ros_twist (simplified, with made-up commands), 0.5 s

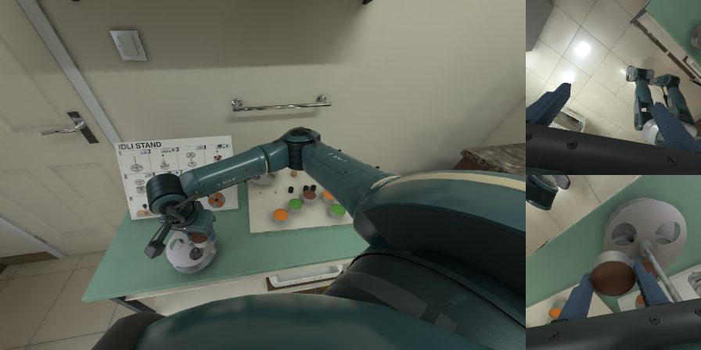R 409 -51 149, 12 -13 -98, 70 71 0, 54. L 277 401 502, 0 0 -100, 0 -100 0, 110. Base. Head -34 41. Camera 99 -47 597, 62 -42 -66, -56 -83 0

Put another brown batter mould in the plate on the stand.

right_twist: {linear: {x: 0.002, y: 0.052, z: -0.081}, angular: {x: 0.00, y: 0.00, z: 0.12}}
right_gripper: {position: 0.044}
left_twist: {linear: {x: 0.000, y: 0.000, z: 0.000}, angular: {x: 0.00, y: 0.00, z: 0.00}}
left_gripper: {position: 0.110}
cmd_vel: {linear: {x: 0.000, y: 0.000}, angular: {z: 0.000}}
head: {pan: 0.00, tilt: 0.00}
